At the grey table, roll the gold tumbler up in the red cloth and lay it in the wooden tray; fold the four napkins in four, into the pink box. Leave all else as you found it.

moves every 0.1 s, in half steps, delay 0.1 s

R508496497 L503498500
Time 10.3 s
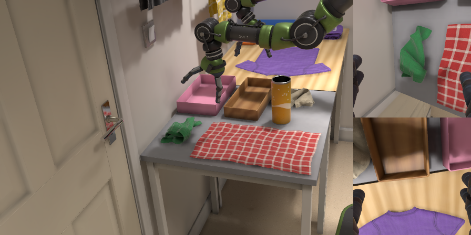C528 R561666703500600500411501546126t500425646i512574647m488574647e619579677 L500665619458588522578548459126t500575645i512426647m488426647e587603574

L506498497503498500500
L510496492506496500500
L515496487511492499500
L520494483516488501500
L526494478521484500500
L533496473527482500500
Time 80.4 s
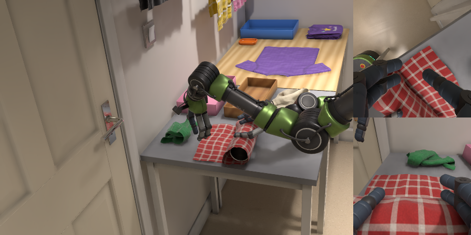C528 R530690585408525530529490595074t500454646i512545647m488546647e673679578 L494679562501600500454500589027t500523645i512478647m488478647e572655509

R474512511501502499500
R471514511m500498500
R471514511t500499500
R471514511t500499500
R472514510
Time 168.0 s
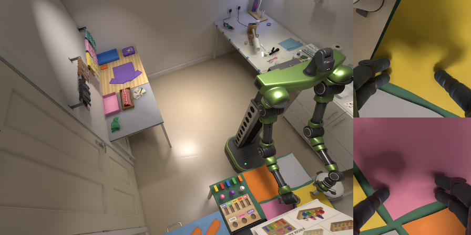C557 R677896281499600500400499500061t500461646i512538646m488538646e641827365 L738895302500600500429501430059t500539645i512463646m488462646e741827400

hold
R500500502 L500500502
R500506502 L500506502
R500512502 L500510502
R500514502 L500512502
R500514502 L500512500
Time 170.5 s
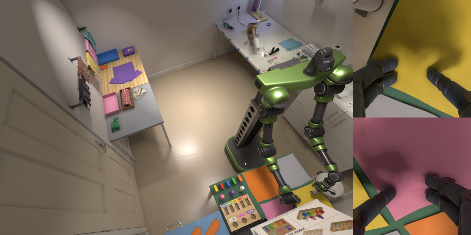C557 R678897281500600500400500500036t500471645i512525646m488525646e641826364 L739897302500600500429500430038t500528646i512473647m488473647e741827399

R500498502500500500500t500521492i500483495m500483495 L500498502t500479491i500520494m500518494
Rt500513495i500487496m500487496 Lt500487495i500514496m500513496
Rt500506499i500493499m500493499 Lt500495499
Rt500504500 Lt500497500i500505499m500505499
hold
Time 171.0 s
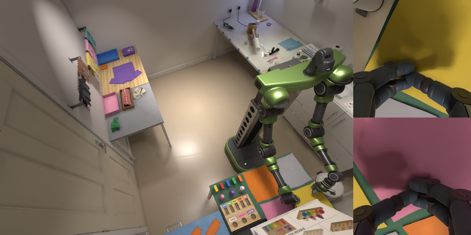C557 R678897281499600501400499500000t500498636i512505641m488505641e641827365 L739897302500600501429501430000t500501637i512495641m488494641e741827400

Rt500484508i500512505m500512505 Lt500517508i500488505m500488505
Rt500480508i500515505m500515505 Lt500520508i500485505m500485505
hold
Ri500508502
Rt500494502m500504501 Lt500504501m500497501
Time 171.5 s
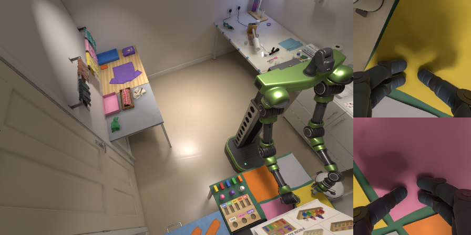C557 R678897281499600500400499500016t500483644i512517646m488517646e641827365 L739897302500600500429501430018t500518644i512483646m488483646e741827400

R500496502t500489501i500509500m500508500 L500494502t500510501i500492501m500492501
R500486502t500478500i500519500m500516500 L500482500t500520500i500484500m500484500
R500468502t500468499i500524500m500522500 L500464500t500526500i500478500m500478500
R500450502t500480499i500518500 L500446502t500517500
R500432504498500500500t500493500i500509500 L501428506498500498500t500508500
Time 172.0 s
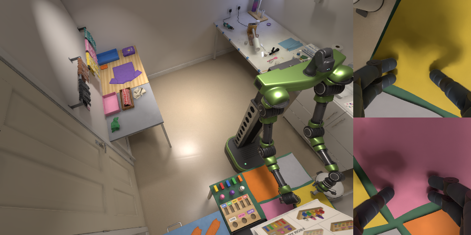C557 R678895281499600500400499500054t500462645i512534647m488532647e641827365 L739894302500600500429501430052t500537646i512468647m488467647e741827400

R501416506496500500500t500502501i500503500 L505410510496500496500t500501500
R501406512490500499500 L512402519489502493500
R504406522480498498500t500502500 L525406530481504488500
R505416530472498499500 L534418537472506483500
R507430535466498499500 L536434543470506479500
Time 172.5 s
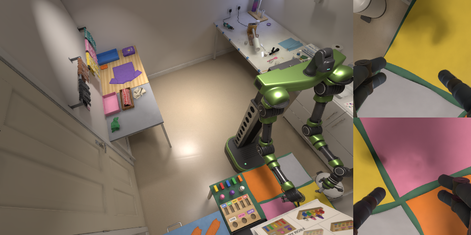C557 R678877283500600494400500500070t500455646i512543647m488542646e640829370 L741876304504600494428499431070t500545646i512458647m488457647e740830406

R507442535464498498500 L536446543468506477500
R507452533464496498500 L536456541468508477500
R505456532464496498500 L536460539468508477500
R505460530464496498500 L534462537468508479500
R505462530464498498500 L534464535468506479500
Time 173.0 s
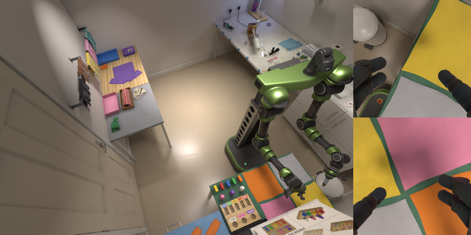C557 R680864289502595468400502498069t500456645i512543647m488542646e637835387 L749864313520593469424495435070t500545646i512458647m488457647e739836423

R505462528464498498500 L532464535468506479500
R503462526464496498500 L529464533468506477500
R502460524464496498500 L527460532466508477500
R500458520464496498500 L525458528466508477500
R500454518464496498500 L522454524468508477500
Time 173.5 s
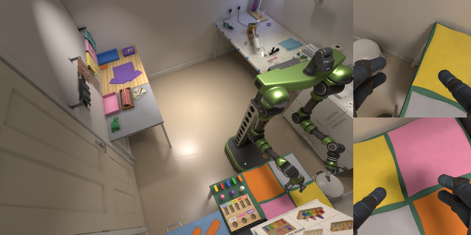C557 R681855294505582443400503495069t500456645i512543647m488542646e633837402 L756855319532578447419492441070t500545646i512458647m488457647e736837441

R497450514464496498500 L520452520468506477500
R497450512464496498500 L518450518468506477500
R495450509462498498500 L516450517466506479500
R493452509462498498500 L513452515466508479500
R493452507462498498500 L513454515466508479500
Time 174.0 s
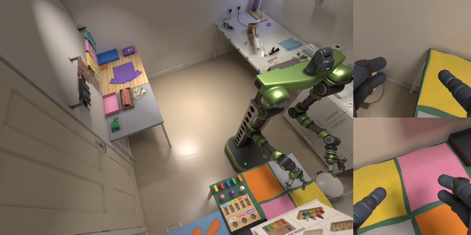C557 R680844296509563423400502491069t500456645i512543647m488542646e628837414 L761844323540556428415493448070t500545646i512458647m488457647e733837453

R491454507464496498500 L511456513468508477500
R490456505464496498500 L511456513468506477500
R488456505464496498500 L509456511466506477500
R488458503462498498500 L509458509466506479500
R486460503462498498500 L509460509466506479500
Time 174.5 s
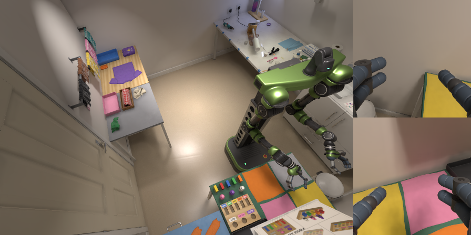C557 R679834297512539409401502488069t500456645i512543647m488542646e625836424 L764834325542529414411495455070t500545646i512458647m488457647e730835462

R486462501464498498500 L507462507468506479500
R486468501470498497500 L505468506472506481500
R488472501476498498500 L502474504476504484500
R490480501480498498500 L500480502483504488500
R494486501486500499500 L500486502487502491500
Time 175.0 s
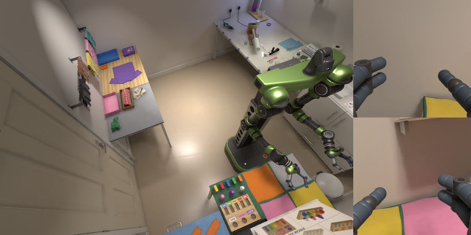C557 R676825297514515402401500486069t500456645i512543647m488542646e624835429 L765825326541503409409499459070t500545646i512458647m488457647e727834464

L500492502
hold
hold
hold
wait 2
B497497495
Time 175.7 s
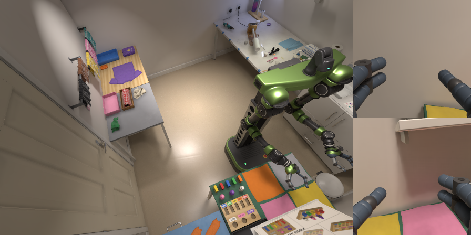C557 R675824297514509401401500486069t500456645i512543647m488542646e624834430 L765824326540496408408500460070t500545646i512458647m488457647e727834464

B492491485
R496498502 B484483472
B477476461
B470470450
B465465441
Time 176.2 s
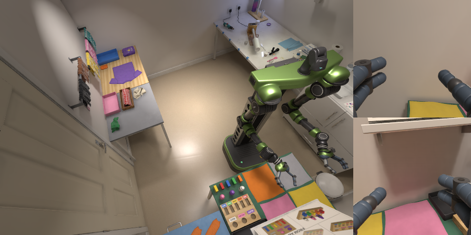C557 R653824302505509400400500495069t500456645i512543647m488542646e615834438 L745824323531496405405500469070t500545646i512458647m488457647e721834465

B461462434
B457459428
B454456423
B453455420
B453455420
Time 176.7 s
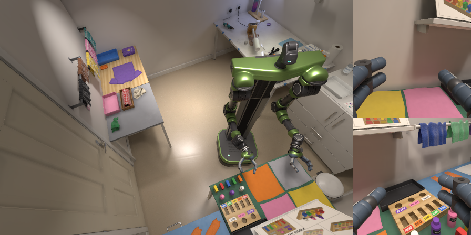C557 R590824329479509403402500521069t500456645i512543647m488542646e590834469 L685824326506496400400500494070t500545646i512458647m488457647e699834468

B453456422
B455457426
B459460431
B463464437
B468469446
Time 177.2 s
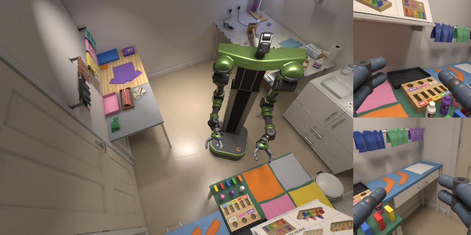C557 R534823376453509412412500547069t500456645i512543647m488542646e572834510 L624823347478496402402500522070t500545646i512458647m488457647e677834479

B475474456
B482480467
B488487478
hold
hold
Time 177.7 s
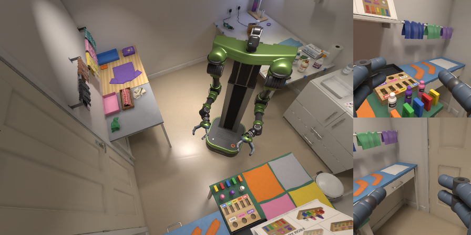C557 R513823402442508419418500558069t500456645i512543647m488542646e568834533 L598823362466496406406500534070t500545646i512458647m488457647e666834487

hold
hold
hold
hold
hold
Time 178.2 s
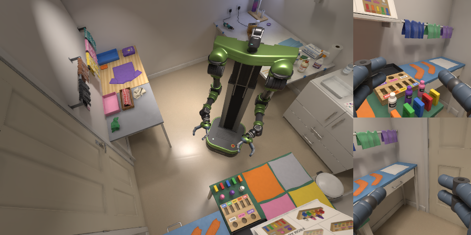C557 R513824401442509419418500558069t500456645i512543647m488542646e568834533 L599824360466496406406500534070t500545646i512458647m488457647e666834487

hold
hold
hold
B500499498
B499495491
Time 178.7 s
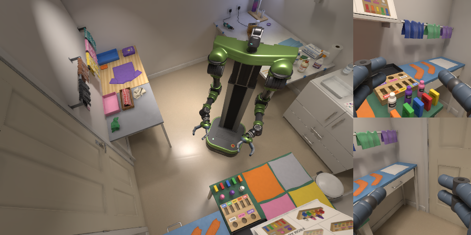C557 R513824401442509419418500558069t500456645i512543647m488542646e568834533 L599824361466496406406500534070t500545646i512458647m488457647e666834487

B498489481
B497482470
B496475460
B494470450
B493465441
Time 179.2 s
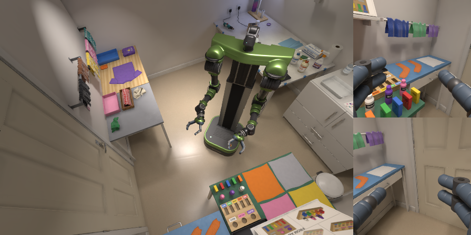C557 R496823417434509425425500566069t500456645i512543647m488542646e564834541 L578824368456496410410500544070t500545646i512458647m488457647e659834487

B492461434
B491458429
B490456424
B490454420
B490452419
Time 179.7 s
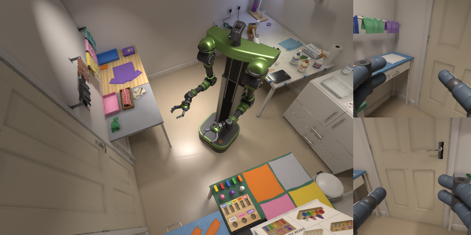C557 R460824465417509444444500583069t500456645i512543647m488542646e558834567 L527824397435496424424500565070t500545646i512458647m488457647e637834491

B490452419
B490453420
B490455423
B490458428
B491461434
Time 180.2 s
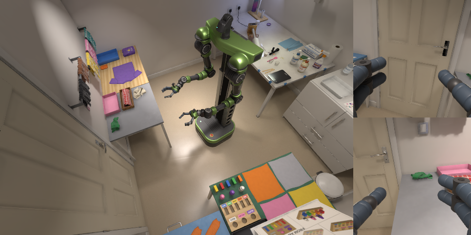C557 R436824529405509471471500596069t500456645i512543647m488542646e560834598 L479824445416496446446500584070t500545646i512458647m488457647e612834503

B493465440
B495470448
B496475458
B497481468
B498487479
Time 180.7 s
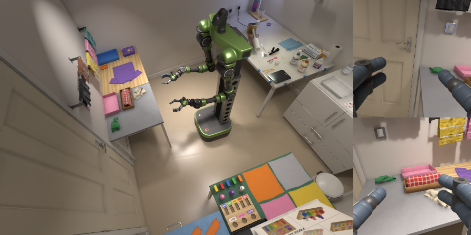C557 R431824575401509490490500599069t500456645i512543647m488542646e566834619 L457824484407496464464500593070t500545646i512458647m488457647e597834515

B499494489
hold
hold
hold
hold
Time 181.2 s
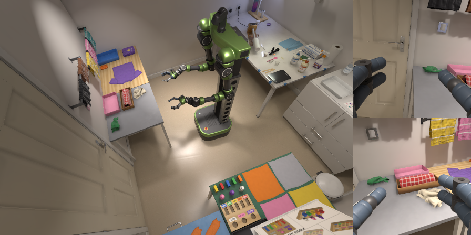C557 R431823581401509493493500600069t500456645i512543647m488542646e568834623 L455824489406496466466500594070t500545646i512458647m488457647e595834518

hold
L501490506500502504500
L501482508499506506500
L499472510499510510500
L499464512497514514500
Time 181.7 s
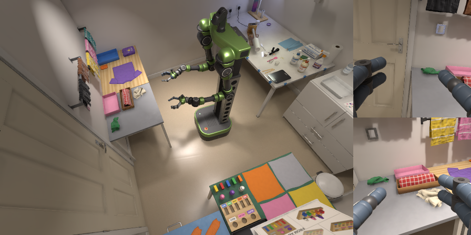C557 R431824581401509493493500600069t500456645i512543647m488542646e568834623 L455822490405494468468500595070t500545646i512458647m488457647e595834518

L496454517498518520500
L496446522498520524500
L494438525499522526500
L494436525499522526500
L494436525499524526500
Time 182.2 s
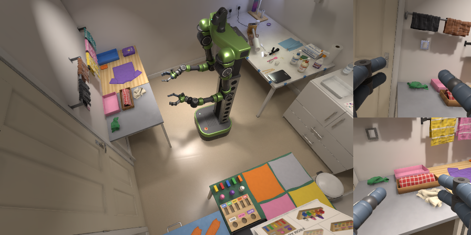C557 R431824581401509493493500600069t500456645i512543647m488542646e568834623 L453810494404478482482497598070t500545646i512458647m488457647e591835517

L494438525497524526500
L494438525497524526500
L494436525497524526500
L494436525499524526500
L494438523499522526500
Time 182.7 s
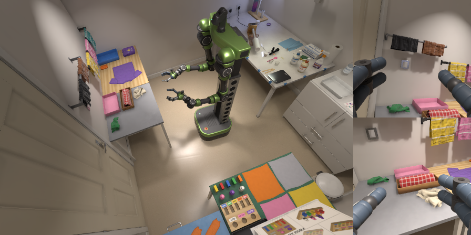C557 R431824581401509493493500600069t500456645i512543647m488542646e568834623 L452796500409459500501497600070t500545646i512458647m488457647e582837514

L494444521498520524500
L496452518498518520500
L497462514500514516500
L499472512499510512500
L501482508
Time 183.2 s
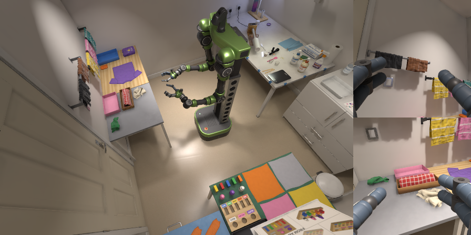C557 R431824581401509493493500600069t500456645i512543647m488542646e568834623 L450785504417446512515499599070t500545646i512458647m488457647e572837510

L502492504
hold
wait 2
R502496500 L502496500
R502486500e500488500 L502486500e500488500
R502472500e500472500 L502472500e500472500
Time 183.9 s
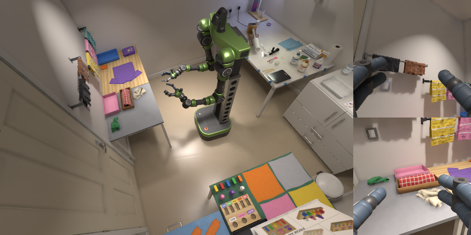C557 R431824581401509493493500600069t500456645i512543647m488542646e568834623 L450784505418444514517500599070t500545646i512458647m488457647e571837510

R502456502e500456500 L502456502e500456500
R502444502e498450500 L504444502e498450500
R502436502e498450498 L504436502e496448498
R502438500e498450500 L502440500e496450498
R502444500e498450500 L502444500e498450498
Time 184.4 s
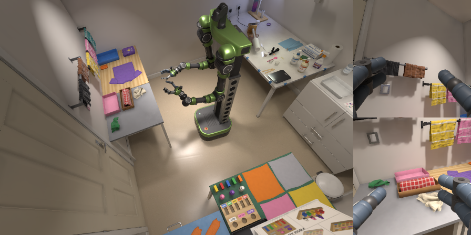C557 R431814581401509493493500600069t500456645i512543647m488542646e567826623 L450774505418444514517500599070t500545646i512458647m488457647e570829510

R502448500e500450500 L502448500e498450500
R502450500e500450500 L502448502e500450500
R504448502e500450500 L502448502e500450500
R504450502e500450500 L502450502e500450500
R502450502e500450500 L504452500e500450500
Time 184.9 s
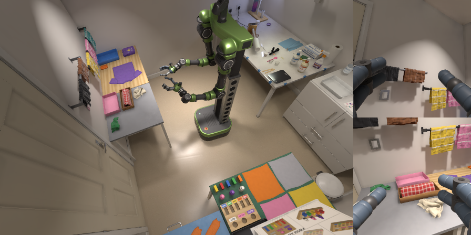C557 R431802581401509493493500600069t500456645i512543647m488542646e567815623 L450762505418444514517500599070t500545646i512458647m488457647e570818510

R502452500e500450500 L504452500e500450500
R502450500e498450500 L502450500e500450500
R502450500e500450500 L502450502e500450500
R502454500e500450500 L502452502e500450500
R502464502e502450500 L504464502e502452502
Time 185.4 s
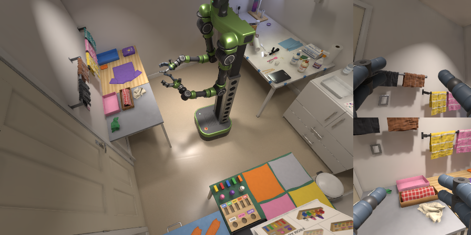C557 R431791581401509493493500600069t500456645i512543647m488542646e567804623 L450751505418444514517500599070t500545646i512458647m488457647e570807510

R502478502e502466500 L504478500e502468502
hold
hold
hold
B501500500
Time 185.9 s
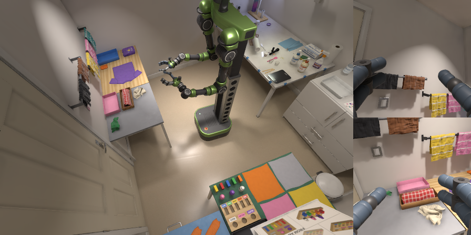C557 R431787581401509493493500600069t500456645i512543647m488542646e568797623 L450747505418444514517500599070t500545646i512458647m488457647e571800510

L502496502 B505499501
B512498502
B521497503
B529496503
L490504499 B537494504
